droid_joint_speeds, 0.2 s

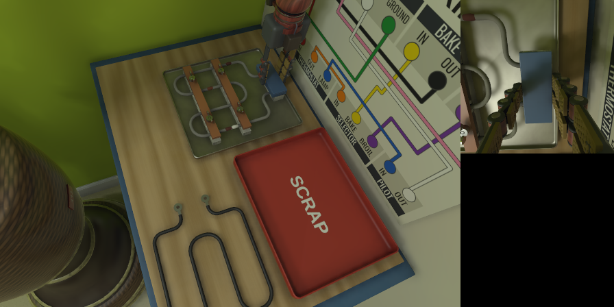R joints -12 47 17 60 0 56 97, 774 153 67, 0 -1 -100, 100 8 0, 41. Torso joints 258. Camera 473 -305 651, 19 41 -89, 95 -30 7

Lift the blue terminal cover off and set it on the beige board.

[0.00, -0.06, -0.03, 0.01, 0.00, 0.08, 0.00, 0.76, 0.000]
